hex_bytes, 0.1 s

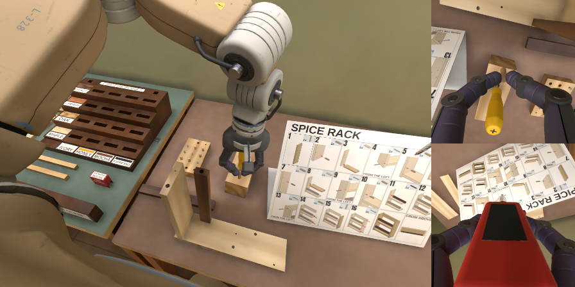R 348 175 212, 12 97 22, -80 -3 60, 34, tips 0 -26 145, 0 25 146. L 59 414 283, 0 100 1, -100 0 2, 3, tips 0 11 146, 0 -9 146. Base. Camera 618, 0 74 67, 100 0 0

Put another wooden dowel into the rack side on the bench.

800800800800800800D888008008008008008008EF7818CF800800800FFF800800800800800800800800800
